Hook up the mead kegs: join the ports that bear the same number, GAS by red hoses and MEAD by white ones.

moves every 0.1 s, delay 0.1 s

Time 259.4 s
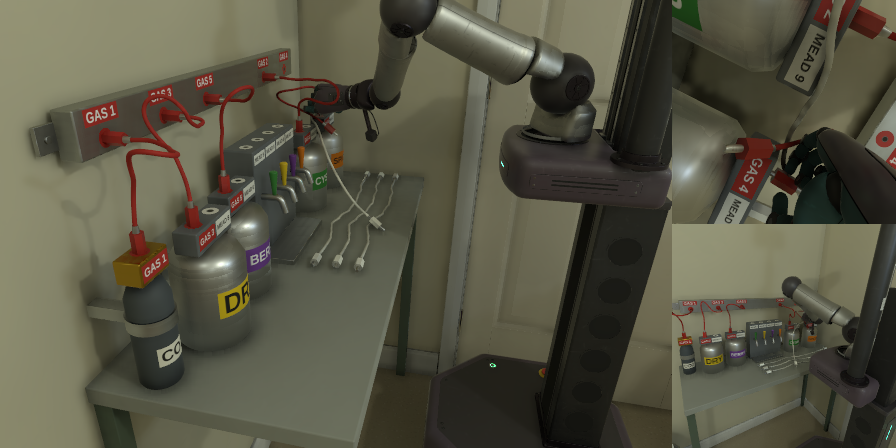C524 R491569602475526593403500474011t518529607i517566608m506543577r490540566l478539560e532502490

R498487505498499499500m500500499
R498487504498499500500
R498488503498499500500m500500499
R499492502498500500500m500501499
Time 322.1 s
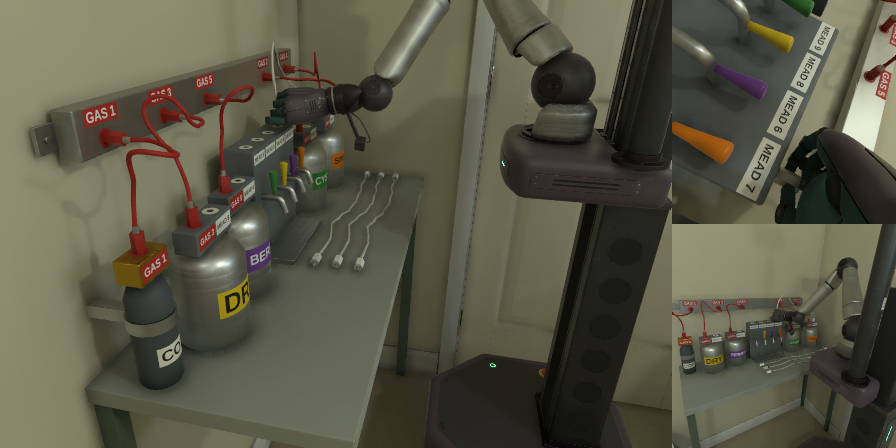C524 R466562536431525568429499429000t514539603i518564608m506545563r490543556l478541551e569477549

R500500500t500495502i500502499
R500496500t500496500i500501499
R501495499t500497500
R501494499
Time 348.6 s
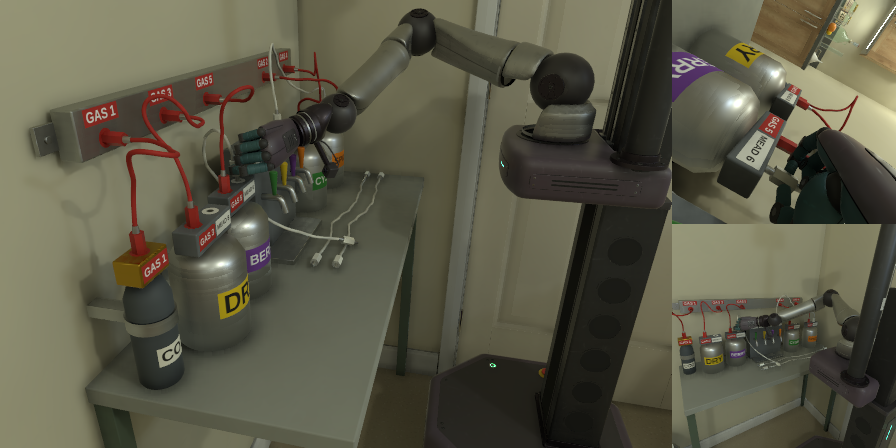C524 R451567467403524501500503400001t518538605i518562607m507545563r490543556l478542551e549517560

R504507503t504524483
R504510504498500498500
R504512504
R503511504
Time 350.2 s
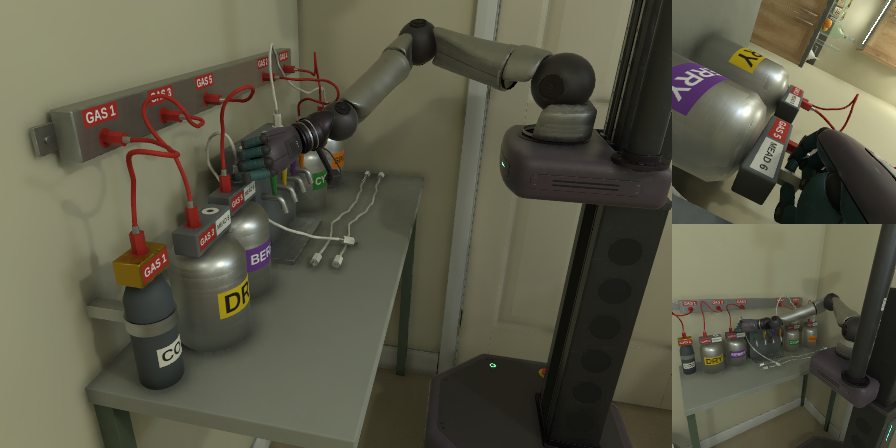C524 R452571468403526500499499400000t515540604i518564608m507545563r490543556l478542551e550523562

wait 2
R502507502t506519487i505476485
R501505501t505515490i504479488m500501499r500501499l500500499
R501503500t505511493i503483491m500501498r500501498
R500502500t504507496i502487494l500501499
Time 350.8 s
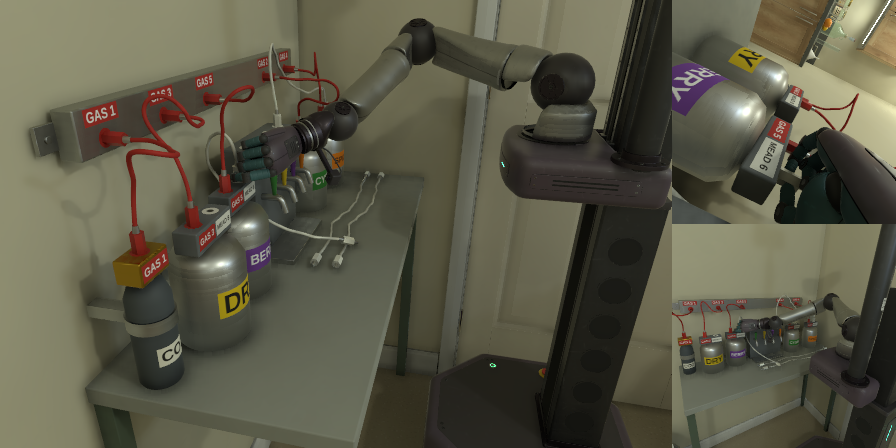C524 R452571467403526501499499400000t515540604i518564608m507545562r490544555l478542550e550523562

R501501500t503503499i501492497
R501501500t503502499i501493497m500500501r500500501
R501501500t503502500i501495498l501499501
Rt502502500
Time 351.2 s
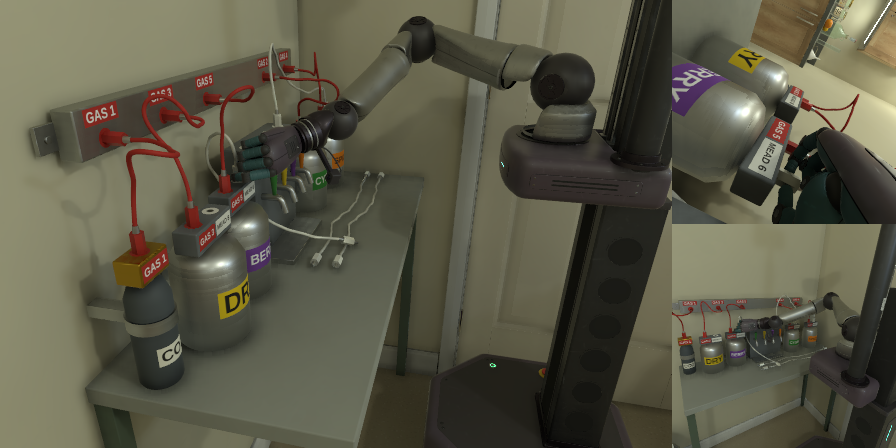C524 R452571467403526501499500400002t516537605i518563608m507546561r490544555l478543550e549521561

R501499500i501496499m500499502r500499501l501499501
R501498500t501502500r500499501l500499501
Ri501497499m500499503r500499502l501499502
hold
Rt500502499m500500502r500499502l501500502
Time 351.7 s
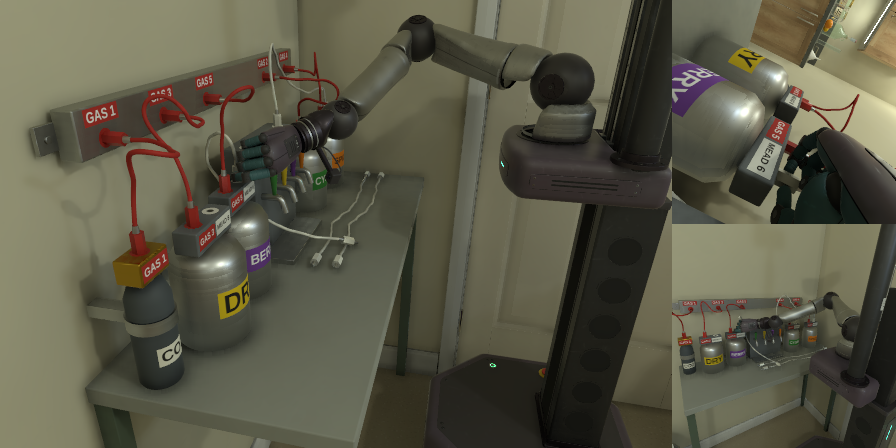C524 R452570467403526501499500400003t517536606i518563608m507545564r490543557l478541551e549521561

R501500500t500501499m500500502r500499502l500500502
hold
Rm500499502l500499501
Ri500498499r500500501
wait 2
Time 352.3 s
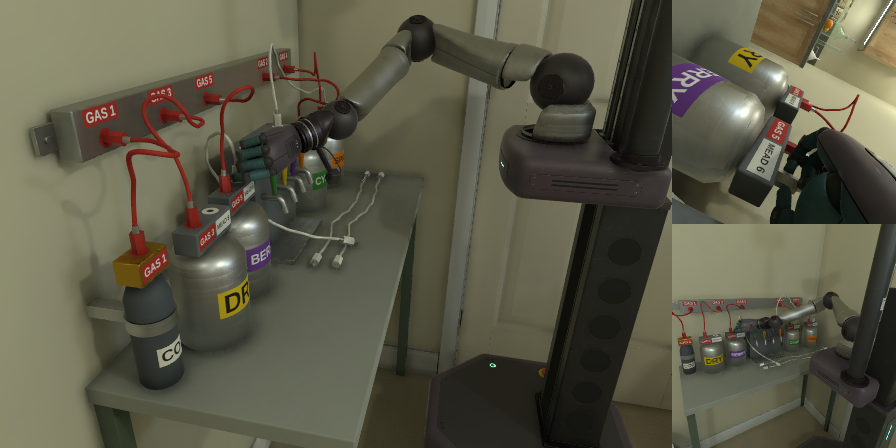C524 R452570467403526501499500400003t516535605i518563608m506544568r490542560l478540554e549521561

Rt500501500i500499500
Rt501500500i501500500
Rt500498500i500502500
Rt500496500i500504500
Rt499495501i499505500
Rt500495502i500503500m500500501l500500501
Rt500496500i499500499m500500504r500499503l500500502
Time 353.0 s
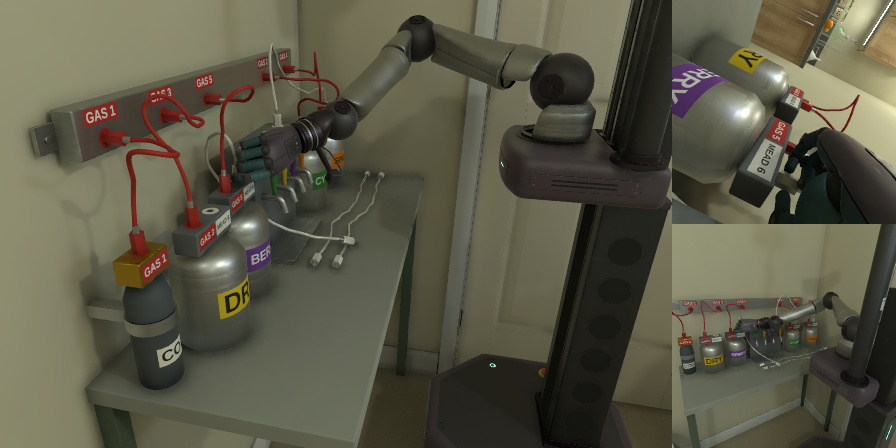C524 R452571467403526501499500400010t516531606i518568608m506544568r490542560l478540554e549521561

Rt501497500m500500505r500498503l500500503
Rm500500504r500498503
Rr500500502
R501498501m500500503l500500501
R503498501r500501501
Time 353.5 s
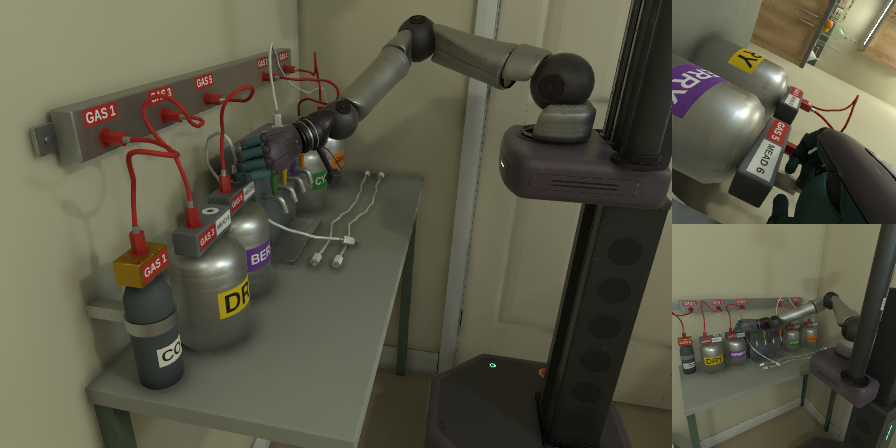C524 R452570467403526500500500400013t517527606i517567608m507543572r490540564l478540557e549521561

R510497501
R519496501500500499500m499501502l501499501
R530496501501500496500m500501500r500500501
R539499503503499491500t500499500e514461500
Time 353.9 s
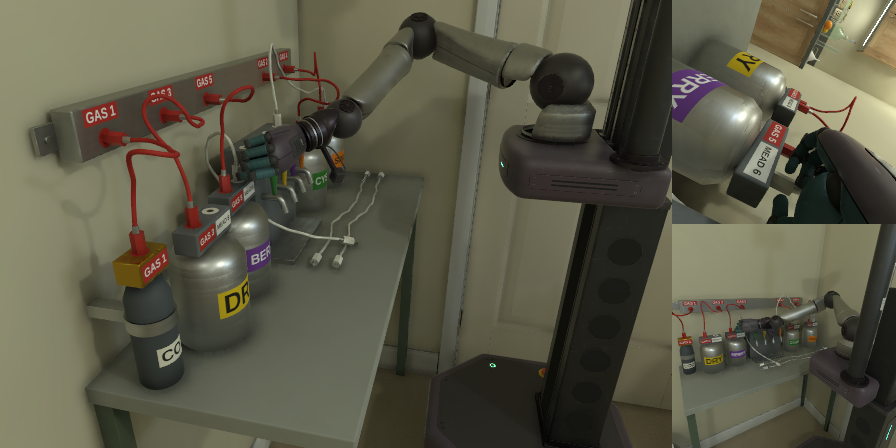C524 R455570467404526500500500400014t517527606i517567608m506544575r490541565l479539559e550519562

R543503504505499486500l500500501e516446493
R546508505507499481500e518436484
R546512506508498477500
R546513507509498475500
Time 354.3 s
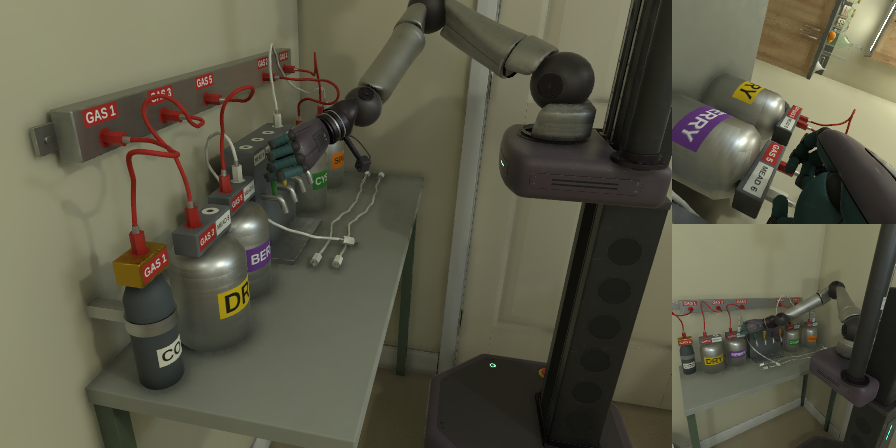C524 R468572468408540501501505400015t517526606i517567608m507544574r490540566l479539560e555505560

R543515509509498474500
R538518513509498474500
R533522517508497474500
R528524521507496474500
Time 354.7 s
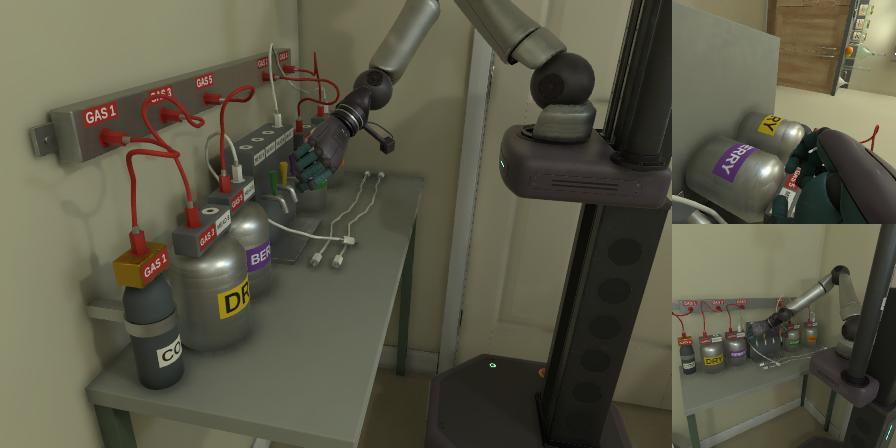C524 R482578470422563503506513401015t517526606i517567608m507544574r490540566l479539560e561486551

R525526523507496474500
R524527524507496474500
R523529525507496474500
R522530527507495475500
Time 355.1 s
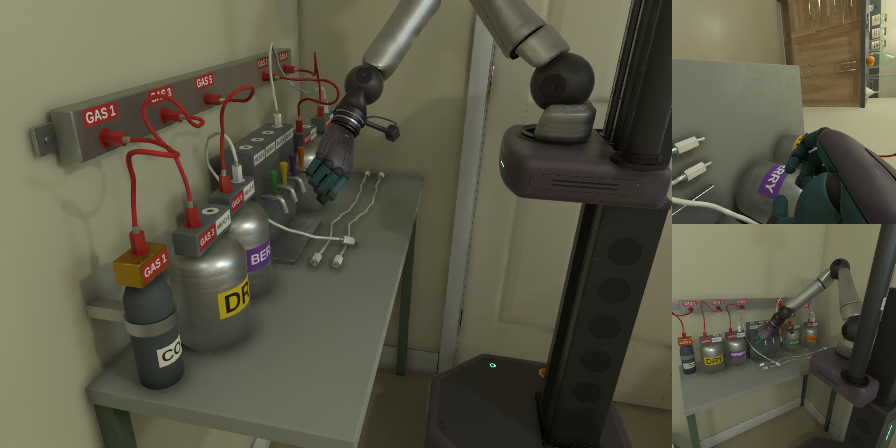C524 R490587477442582505515516402015t517526606i517567608m507544574r490540566l479539560e562478544

R520533530507495475500e483504483
R519536533508494475500e478511485
R518538535507494475500e474518488
R517539536507494475500e472524492
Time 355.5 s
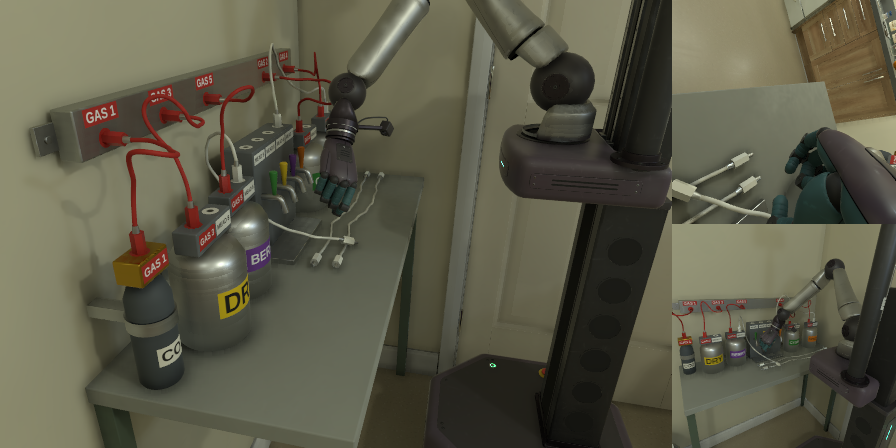C524 R497598486466594509525518405015t517526606i517567608m507544574r490540566l479539560e558479539

R515536533506495477500
R512529527506496481500
R509520519504497487500
hold
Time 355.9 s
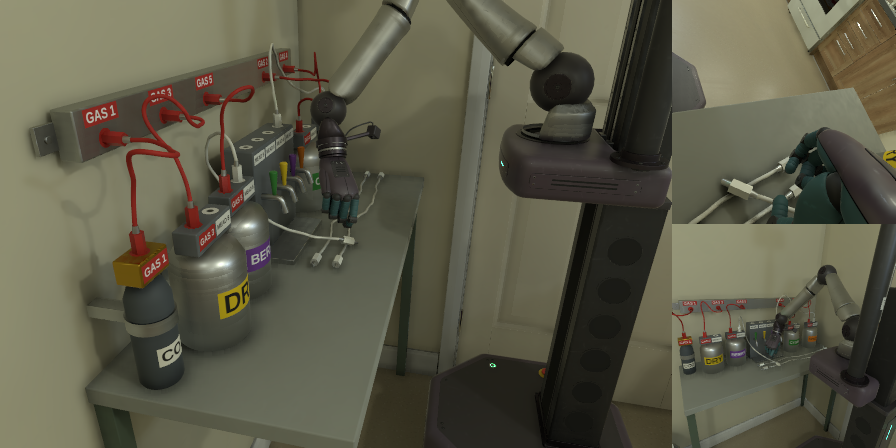C524 R503609496488598513534516407015t517526606i517567608m507544574r490540566l479539560e550486537

hold
hold
hold
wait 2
R503508503t500498500i500503500
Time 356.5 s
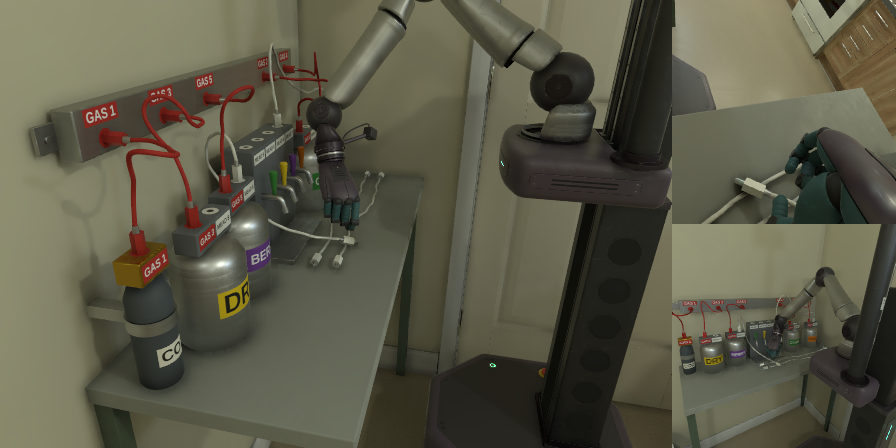C524 R504611498492599514536516408015t517526606i517567608m507544574r490540566l479539560e547489537

R504516505
R505523507t500498500i500502500
R504526507
R503525506
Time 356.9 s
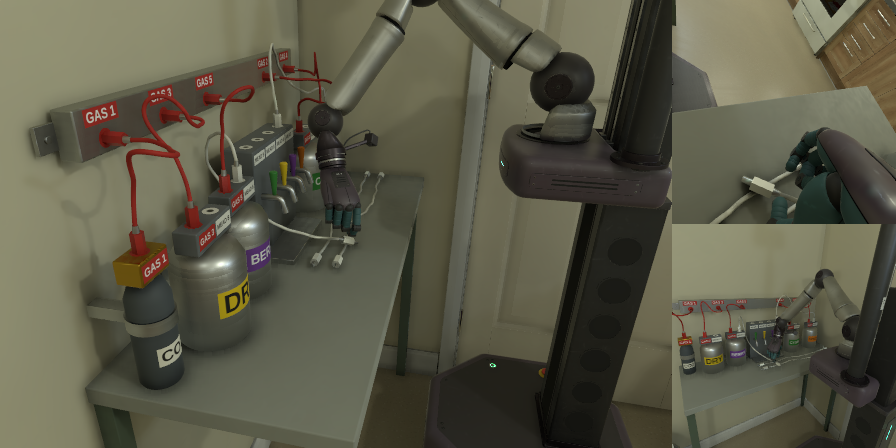C524 R504615499492599514536516408018t517524606i517570608m507544574r490540566l479539560e546491538

R502523505
R501518503
R500513502
R500508501
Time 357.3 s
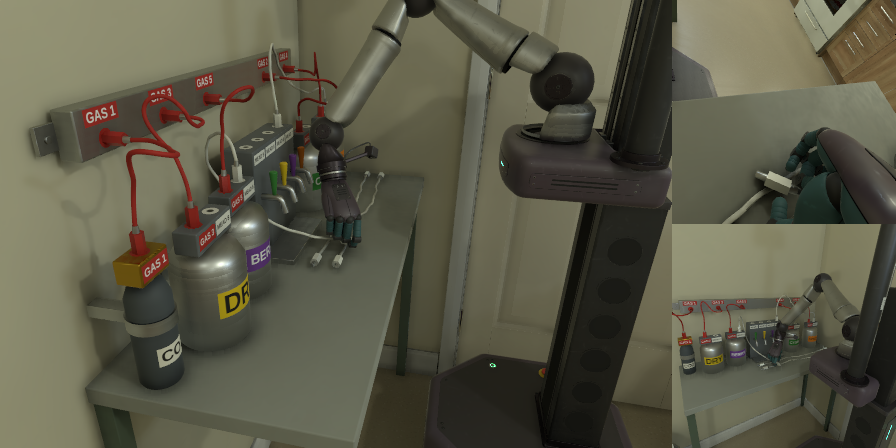C524 R505622500492599514536516408018t517524606i517570608m507544574r490540566l479539560e544496539

hold
R501501501
hold
hold
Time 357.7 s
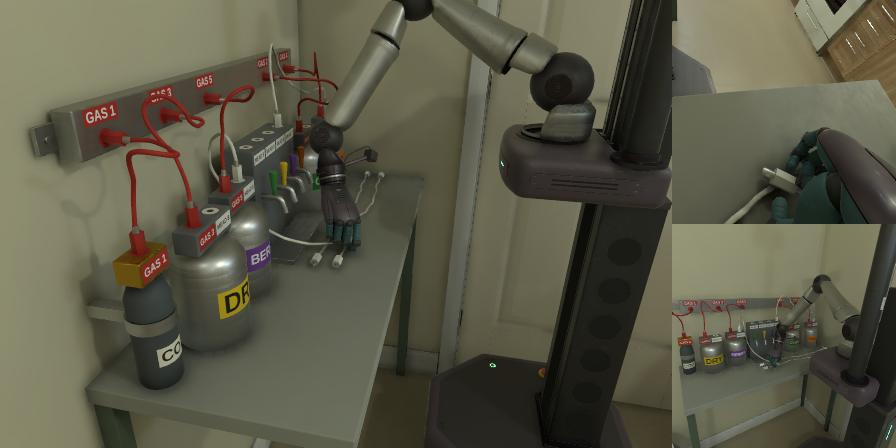C524 R505624500492599514536516408018t517524606i517570608m507544574r490540566l479539560e543498540

hold
Rt500505500i500495500
hold
Ri500495500
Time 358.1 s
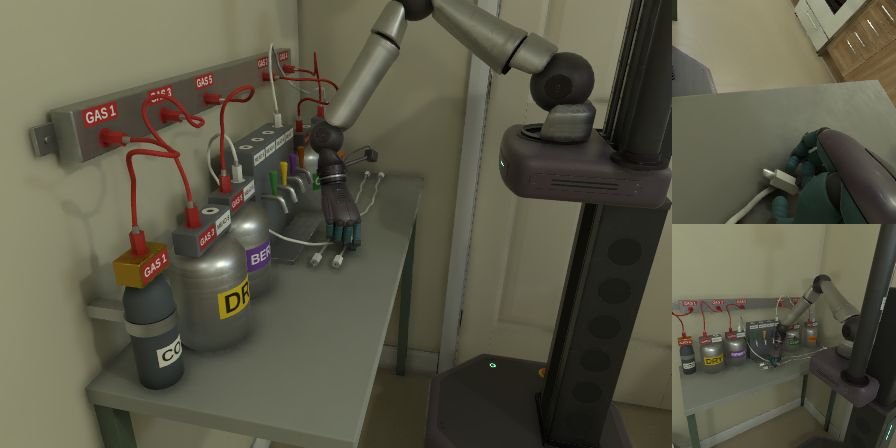C524 R505624501492599514536516408015t517526607i517568608m507544574r490540566l479539560e543498540

Ri501495500
Ri501495500
Rt501502500i501495500
Rt500503500i500495500
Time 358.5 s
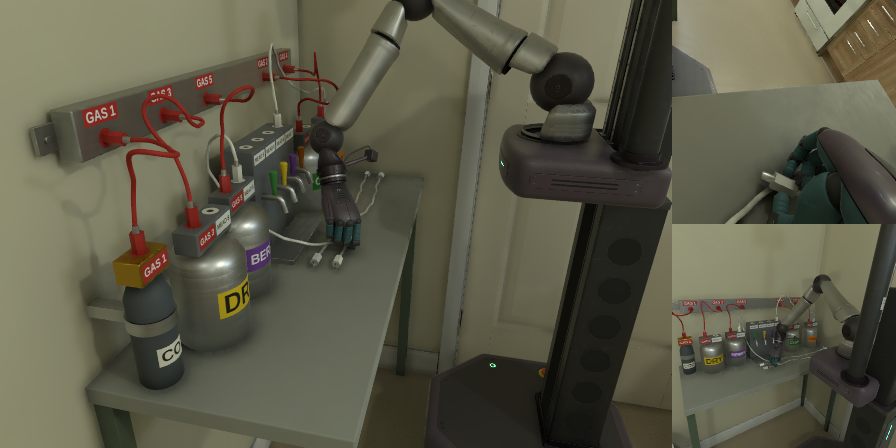C524 R505624501492599514536516408009t517529607i518561608m507544574r490540566l479539560e543498540

R501499500t500504500i500498500
R501497500t500501499i500498499
R501493500t501505497i501494497m500499497r500500498l500500498
R501484499t501509495i502490494m500500497r500500497l501500497
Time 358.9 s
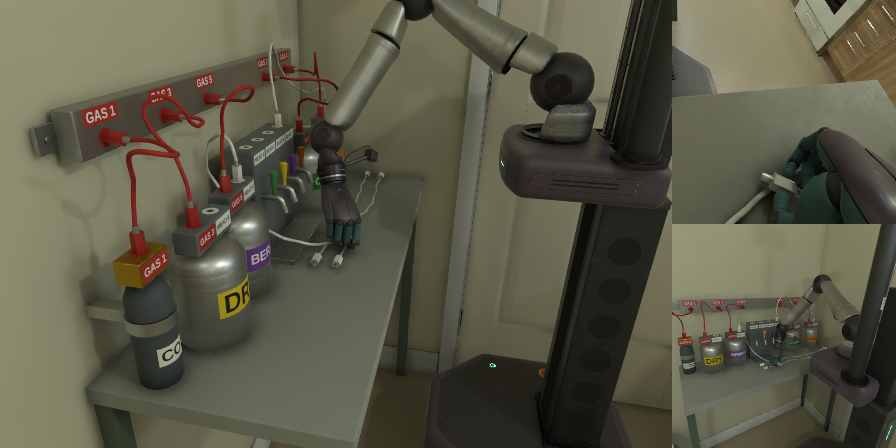C524 R505624500492599514536516408006t517531607i518560608m507544574r490540566l479539560e543498540

R502475499t501510495m500500497
R502472498t500511495i502489494m500500497r500500497l501501497
R502475499m500500497r500500497
R501483499i502488494m500500497l500500498
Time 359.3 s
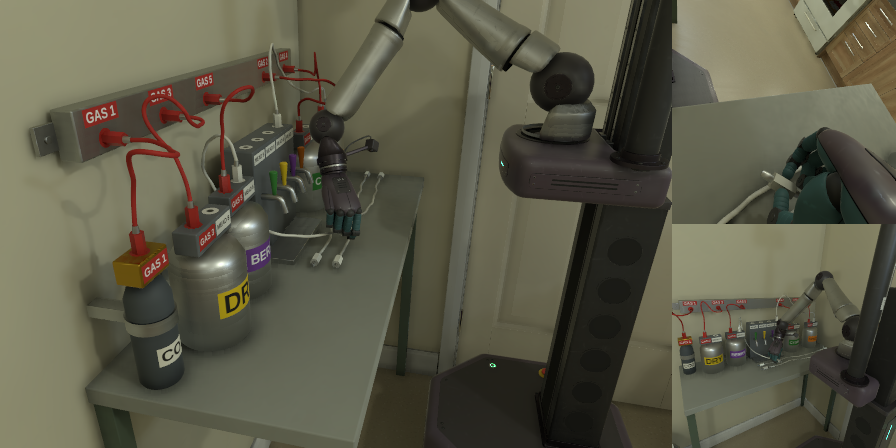C524 R505617500492599514536516408004t518532606i518559608m507544570r490540562l479540556e546493539

R501491500m500500497r500500497l500500498
hold
Rm500500497r500501497l500501498
hold
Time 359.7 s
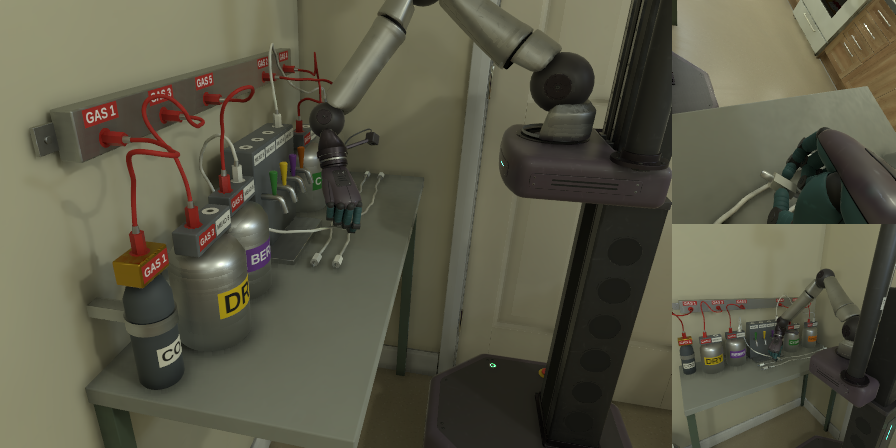C524 R505614500492599514536516408004t518533606i518559609m507544566r491540559l479540553e547491539

hold
R504499489500503505500t501516491i504483488m500501499r499501499l500501499
R507499477500505510500t502521487i505478484m500501499
R512498462499508516500m500501499r499501499
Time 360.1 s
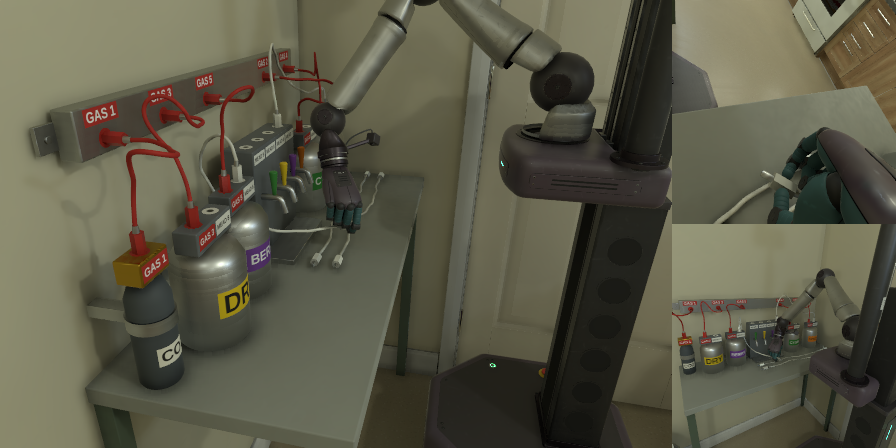C524 R505614499490599514534517408004t518533606i518559609m507544564r490542557l478541552e547490539

R514497453499510520500t502522487i505477484r500501499
R516497448499511522500i505477483m500500499l500500499
R517497446499511523500
R518497445499511524500
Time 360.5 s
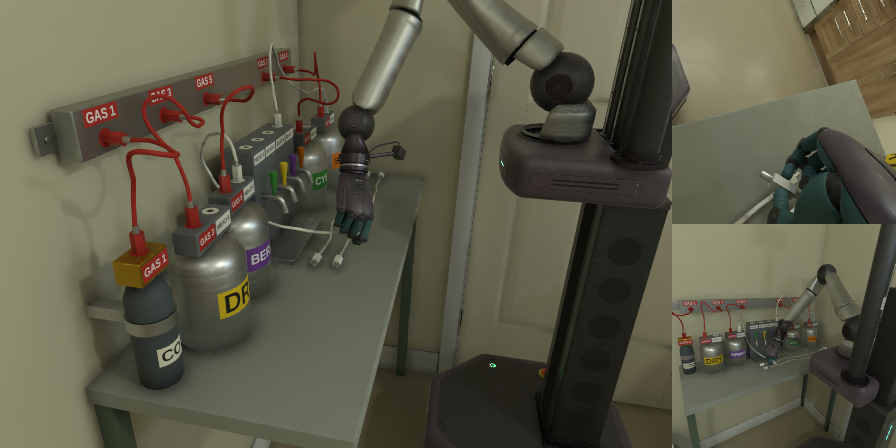C524 R508614484472595516521522405004t518533607i518558609m507545563r490542556l478542551e549485536

R518498445498512524500
R517497445498512524500e484502459
R516495447498512524500e481506453
R514487454499511523500t502523485r500501500e486503452
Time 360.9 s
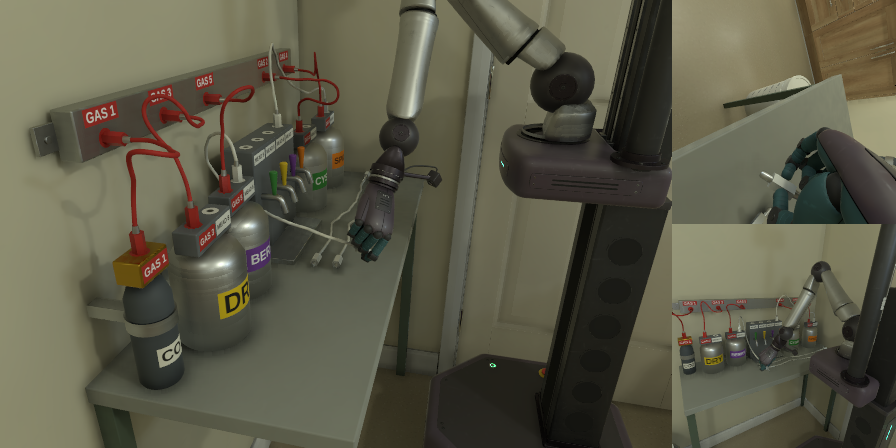C524 R512613467452586520503524403004t518533607i519558609m507545563r490543556l478542551e547483526

R511475463499511523500
R506458476499510521500
R501443488499510520500
R497433496499509519500e542455483
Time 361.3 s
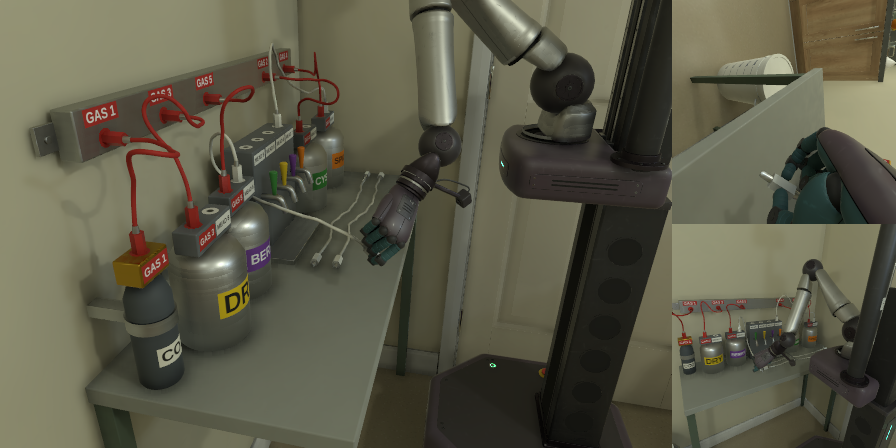C524 R514605456437573526486522404004t519532608i519558609m507545563r490543556l478542551e544482512

R496428500499509519500e551452488
R495426502499509519500e557453490
R495425502499509518500e563455490
R495425502499509518500e567459491
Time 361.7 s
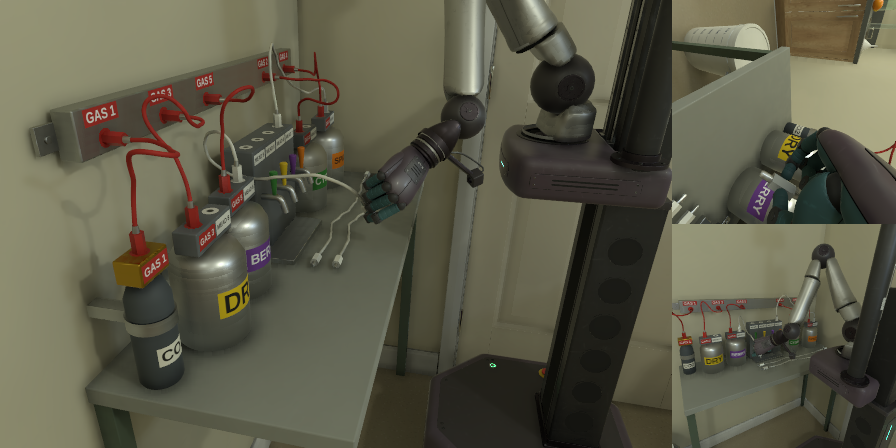C524 R512582456426559532473517405004t519532608i519558608m507545563r490543556l478542551e558468507

R495425502499509518500e569464492
R496425502499509518500e570470493
R496425502500509518500
R496425503500509518500
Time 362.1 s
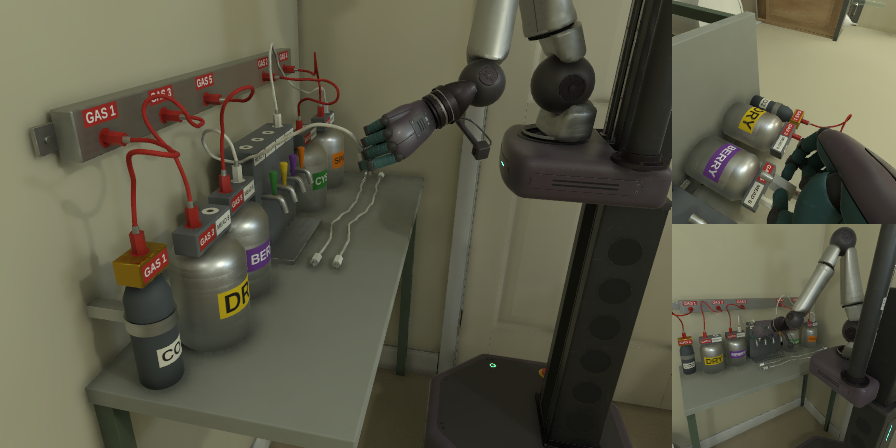C524 R510559456420545539461511408004t519532608i519558608m507545563r490543556l478542551e579456504

R494428504499509518500
R489438511499508516500
R483452520499506513500
R473472534
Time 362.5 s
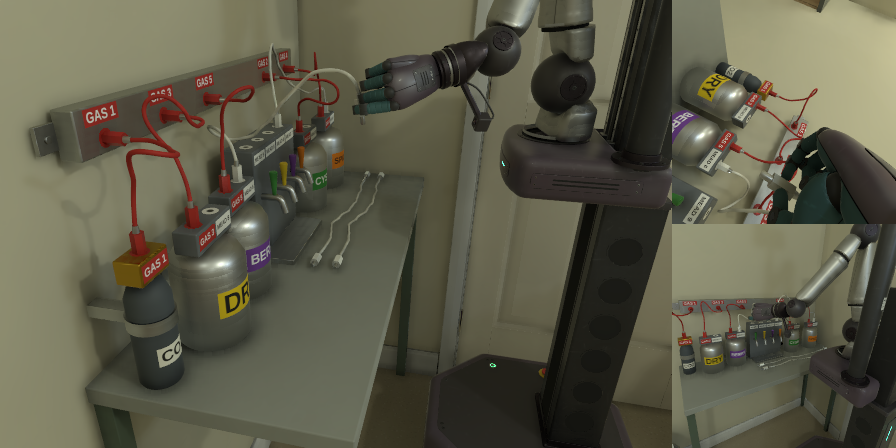C524 R507537458417531546452503412004t519532608i519558609m507545563r490543556l478542551e599450502

R465490545500502505500
R459503554
R457510558
R456512560
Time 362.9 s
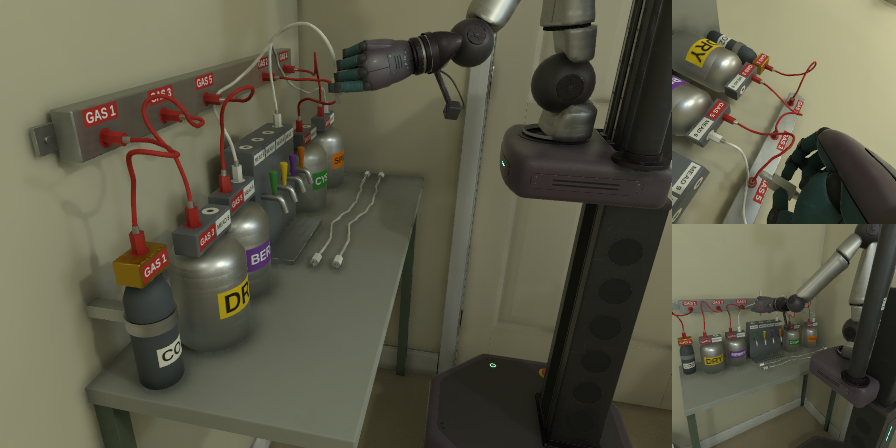C524 R497533472416526549450500414004t519532608i519558609m507545563r490543556l478542551e602450503

R457512560t501523484
R457513560
R457513560e465512531
R456513560
